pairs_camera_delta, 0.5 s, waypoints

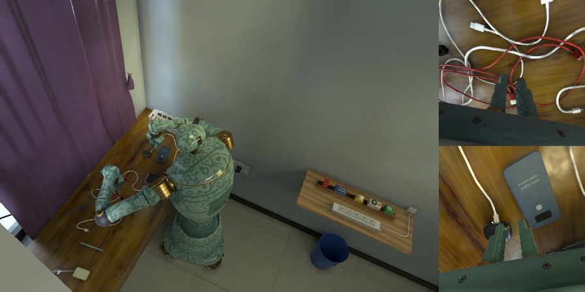R -434 7 2173, -17 65 75, 86 47 -22, 22. L -639 275 1985, -12 61 79, 77 -44 46, 15. Base. Camera 2120, 12 -59 -80

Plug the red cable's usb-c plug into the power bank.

R: position x=+0 y=+0 z=+0 | L: position x=-9 y=+13 z=+20 rotation rx=-0.4 ry=+3.4 rz=+4.6 | base forward=+0 left=+0 turn_left=+0.0
